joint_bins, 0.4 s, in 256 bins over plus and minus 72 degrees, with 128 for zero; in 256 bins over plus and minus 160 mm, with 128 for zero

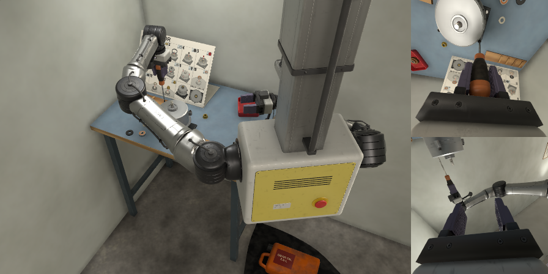R joints 47 28 -56 111 109 -33 -48, 452 60 1008, -2 100 0, -100 -2 0, 56. L joints 103 44 -94 64 96 -98 -8, 636 396 1073, 0 0 -100, 46 89 0, 29. Torso joints 274. Base. Camera -666 279 1922, 72 -3 -69, -9 -100 -4

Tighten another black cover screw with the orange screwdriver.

128 128 128 128 128 128 128 151 130 128 124 127 130 130 218 66 128 128 128 128
